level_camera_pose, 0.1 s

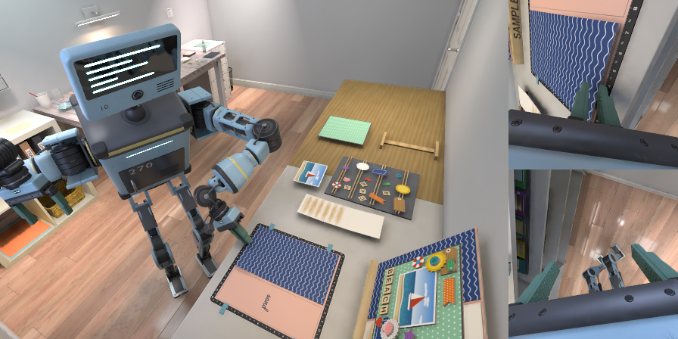R -631 573 545, 22 97 -11, -97 22 -6, 110. L -81 787 590, 60 73 -32, -65 68 34, 14. Base. Camera 819, -4 63 77, 100 7 0
R342643386522597489403522494110 L480697398560573468435568534014 B500500500

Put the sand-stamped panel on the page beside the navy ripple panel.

L479697398557576469432564536014
